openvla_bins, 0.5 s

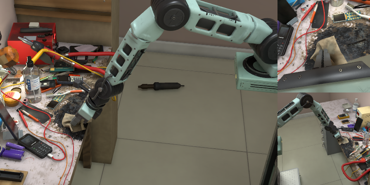R -230 103 1667, -59 55 59, 25 -57 78, 4. Camera 1860, 4 -80 -59

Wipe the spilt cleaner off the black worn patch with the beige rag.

110 111 149 129 131 131 14
